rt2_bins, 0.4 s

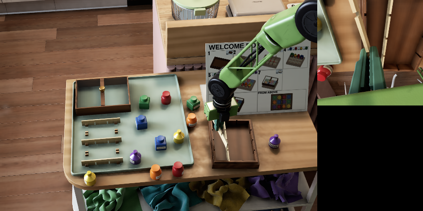R 694 -77 95, 1 0 -100, -71 -70 -1, 3. Base. Camera 333 1046 1436, 33 -61 -72, -88 -48 0

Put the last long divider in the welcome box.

0 73 106 103 128 128 80 255 128 128 128
